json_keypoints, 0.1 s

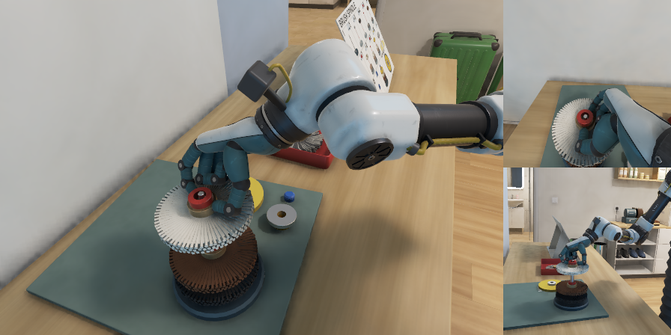R 521 -402 952, 46 32 -83, 57 -82 1, 21, tips 18 22 106, 17 70 108, 6 45 62, -10 42 56, -22 42 51. Base. Camera 513 -91 1250, -15 -77 -62, -97 24 -6
{"arm": {"points": [465.6, -440.0, 1051.2, 509.1, -385.2, 951.6, 532.7, -419.0, 951.8], "thumb": [17.7, 21.7, 106.5], "index": [16.8, 70.3, 107.9], "middle": [6.3, 45.5, 62.4], "ring": [-10.0, 42.3, 56.0], "little": [-21.7, 41.6, 51.0]}, "base": [0.0, 0.0, 0.000]}

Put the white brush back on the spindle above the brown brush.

{"arm": {"points": [466.1, -440.7, 1015.3, 513.7, -391.9, 915.6, 528.5, -413.2, 915.7], "thumb": [17.7, 37.7, 101.3], "index": [19.9, 54.8, 101.2], "middle": [6.3, 45.1, 62.8], "ring": [-10.1, 42.9, 55.9], "little": [-21.3, 41.6, 51.1]}, "base": [0.0, 0.1, 0.000]}
